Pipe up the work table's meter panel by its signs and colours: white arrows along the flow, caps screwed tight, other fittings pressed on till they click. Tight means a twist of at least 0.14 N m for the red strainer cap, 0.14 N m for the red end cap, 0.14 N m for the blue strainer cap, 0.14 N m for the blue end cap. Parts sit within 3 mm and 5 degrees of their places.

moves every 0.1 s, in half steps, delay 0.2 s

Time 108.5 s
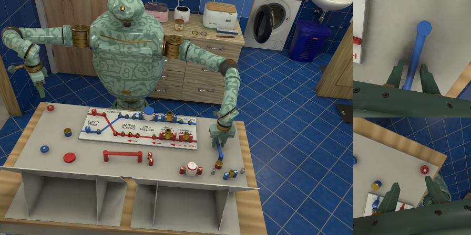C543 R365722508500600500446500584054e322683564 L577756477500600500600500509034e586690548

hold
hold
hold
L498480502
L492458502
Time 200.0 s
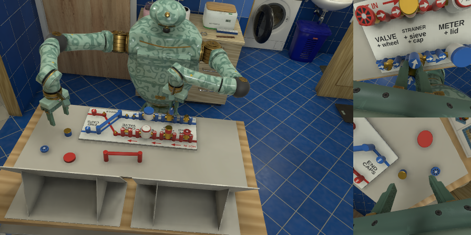C543 R398722468500600500455500411069e383671539 L514732510501600500417501556015e581687503

L374488512500578502500
L374496516500578502500
L381512520498576502500
L405546519498560504500e409554527
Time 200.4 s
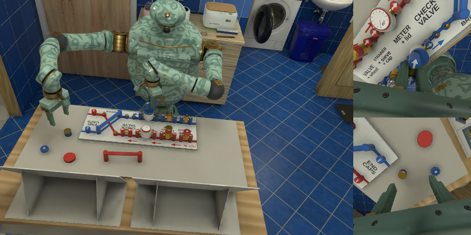C543 R398722468500600500455500411069e383671539 L487729512502600501462500592015e552692503

L432574514500542502500e441570528
L464572507500524502500
L486552502500510502500
L498528500
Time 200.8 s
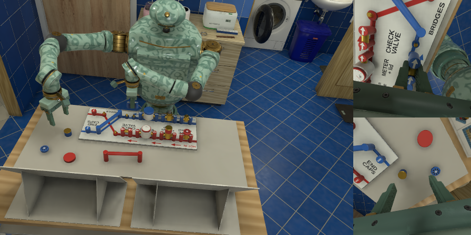C543 R398722468500600500455501411069e383672539 L468740516501600500501500600015e537704509

hold
hold
L502500502
hold
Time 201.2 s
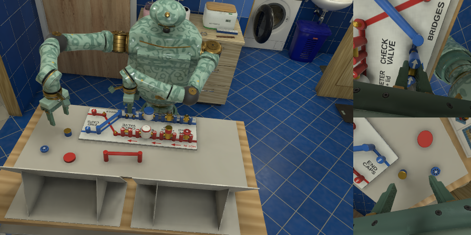C543 R398722468500600500455501411069e383672539 L467745516500600500503500600015e537708510

hold
L500506500
L502512500
L502514500
L502516500
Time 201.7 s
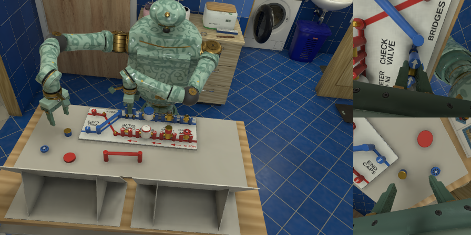C543 R398722468500600500455501411069e383672539 L467746516500600500503500600015e538709510

L502518502498498500500
L500518502
L500518502500500500500
L502520502
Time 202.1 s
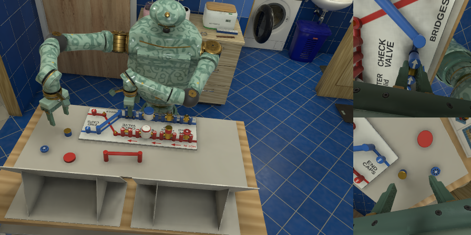C543 R398722468500600500455501411069e383672539 L468750516500600499502501600015e538712511

L502520502
L502526502
L502526502
hold
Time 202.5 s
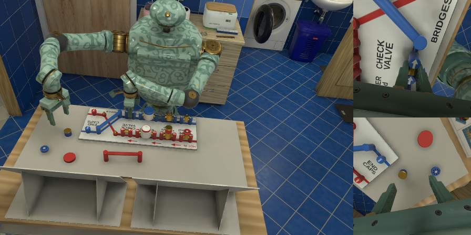C543 R398722469500600500455500411069e383671539 L468752516499600499502501600015e538714511

hold
L502514502
L502502502
L502498502
hold
L502496502
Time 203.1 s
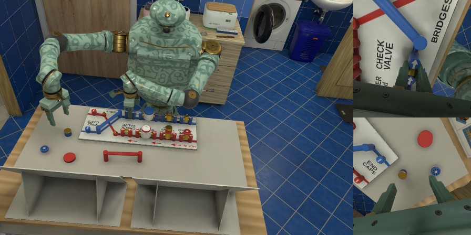C543 R398722468500600501455501411069e383672539 L468752516500600499502501600015e538713511

hold
hold
R508512488 L502498502502500500513
R517530471500496500500
R528552449500494500500
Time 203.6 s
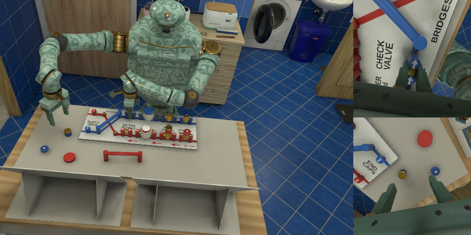C543 R398722468500600500455500411069e384672538 L468752516500600499502501600015e539713511

R534570431498492500500 L500494500
R538580423498490500500 L500480500
R536580429498492500500 L504460500500498500500
R528566449498494500500 L526440499500488500500
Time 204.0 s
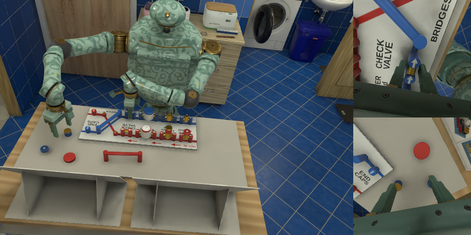C543 R404735456500600500459501409069e394678525 L468751516500600500502500600028e538712511

R517548471 L552432494500474500540
R508524488498498500500 L582444489500460500540e579442467
L608462487500448500540e603454473
L620474484500442500513e617460480
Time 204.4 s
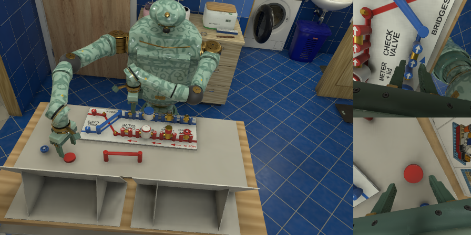C543 R409748446500600500463500407069e403685518 L475738515499600500489500599051e548699505

L622480484502442498500e622462492
L622482484502440498500e622464504
L620482486502440498500
L622484486502442498500
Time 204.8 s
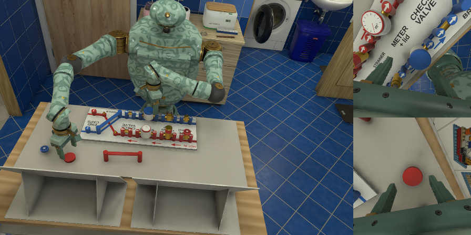C543 R409748446500600500463500407069e403685518 L500733511499600500449500586079e575692503

L622482484500442498500
L622482484500440498500
L622482486500440500500
L622484486500442500500
